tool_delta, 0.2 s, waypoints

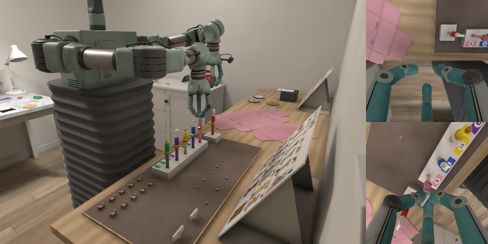R 70 307 908, 6 100 -1, -85 6 53, 1, tips 0 -11 146, 6 5 144, -5 5 145. L 135 216 1092, 0 100 0, -5 0 -100, 35, tips 0 26 147, 22 -13 146, -22 -13 146. Base. Camera 1274, 0 35 94, 100 0 0

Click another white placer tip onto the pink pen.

R500500508500500500511t500520489i480487485m521485483 L501500500500500500499t500499499i500500500m500501500 B500499500
